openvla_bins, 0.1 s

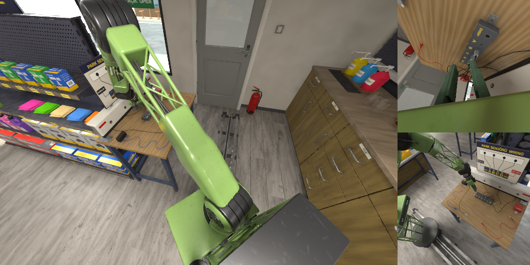R -424 -216 1048, 18 18 97, -90 43 9, 27. Base. Camera 1652, 0 -65 -76

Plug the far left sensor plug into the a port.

133 128 125 125 127 113 66 128 128 128
